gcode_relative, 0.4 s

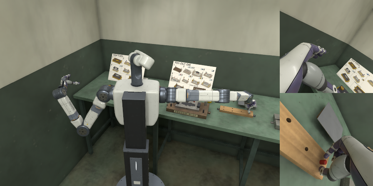R 364 -893 41, -12 -35 -93, 95 -31 -1, 12, tips 15 28 124, 16 66 125, 6 43 73, -10 40 66, -21 39 59. L 269 518 355, 84 -49 -23, -54 -79 -28, 96, tips 15 12 123, 21 -106 124, 4 -106 125, -13 -107 122, -28 -104 102. Base. Camera -1170 -144 1075, 86 9 -50, 9 -100 -3

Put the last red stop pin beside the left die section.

T1 G91 G1 X0.2 Y0.0 Z-1.1 A0.0 B0.0 C0.0 S6.4
T1 M100 (thumb) -0.6 4.2 -0.1
T1 M100 (index) -0.8 -3.8 0.4
